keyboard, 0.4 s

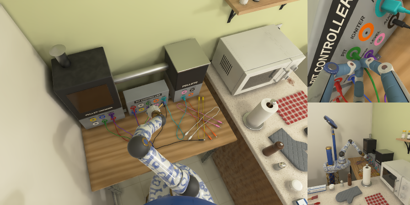R -42 1202 647, -26 65 72, 21 76 -61, 0, tips 0 -4 142, 7 5 146, -7 4 146. Base. Camera 1335, -1 87 49, 100 1 0

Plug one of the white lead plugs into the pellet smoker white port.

> d10 r19 s14 q2 z25 thumb 0 -7 2 index 10 6 3 middle -9 6 4
